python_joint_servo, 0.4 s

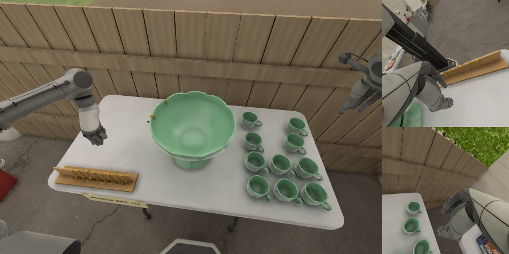R joints 66 86 -59 108 -119 88 -90, 583 -433 348, 2 2 -100, 63 -78 0, 34, tips 14 25 134, 25 76 136, 6 76 136, -11 77 131. L joints 35 68 -39 102 101 -102 -124, 501 421 157, 16 -3 -99, 93 35 14, 16, tips 15 -28 135, 16 -74 135, 7 -47 80, -11 -43 71. Torso joints 774. Base. Head 7 50. Camera 131 9 727, 63 8 -77, 12 -99 0
right.servo_j([1.147, 1.498, -1.023, 1.888, -2.076, 1.542, -1.576])
right.gripper.move(0.034)
right.move_thumb(0.014, 0.025, 0.134)
right.move_index(0.025, 0.076, 0.136)
right.move_middle(0.006, 0.076, 0.136)
right.move_ring(-0.011, 0.077, 0.131)
left.servo_j([0.615, 1.186, -0.689, 1.785, 1.754, -1.773, -2.157])
left.gripper.move(0.016)
left.move_thumb(0.015, -0.028, 0.135)
left.move_index(0.016, -0.074, 0.135)
left.move_middle(0.007, -0.047, 0.080)
left.move_ring(-0.011, -0.043, 0.071)
torso.move(0.774)
base.move(0.000, 0.000, 0.000)
head.move(0.119, 0.878)

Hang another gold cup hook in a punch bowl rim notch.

right.servo_j([1.148, 1.496, -1.023, 1.887, -2.077, 1.543, -1.576])
right.move_thumb(0.015, 0.025, 0.134)
right.move_index(0.025, 0.076, 0.135)
left.servo_j([0.469, 1.294, -0.740, 1.841, 1.669, -1.794, -2.430])
left.move_thumb(0.015, -0.028, 0.134)
left.move_middle(0.007, -0.046, 0.080)
